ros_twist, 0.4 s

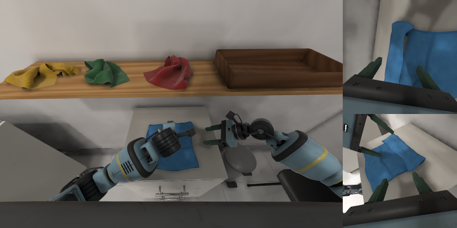R 471 -171 841, 23 74 -63, 95 -30 0, 66. L 481 -3 841, 62 -9 -78, -79 -4 -62, 93. Base. Head 0 49. Camera 186 0 1323, 66 0 -75, 0 -100 0

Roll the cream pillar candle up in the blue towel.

right_twist: {linear: {x: 0.000, y: 0.000, z: 0.000}, angular: {x: 0.00, y: 0.00, z: 0.00}}
right_gripper: {position: 0.066}
left_twist: {linear: {x: 0.083, y: 0.001, z: -0.027}, angular: {x: -0.01, y: 0.32, z: 0.00}}
left_gripper: {position: 0.093}
cmd_vel: {linear: {x: 0.000, y: 0.000}, angular: {z: 0.000}}
head: {pan: 0.00, tilt: 0.00}
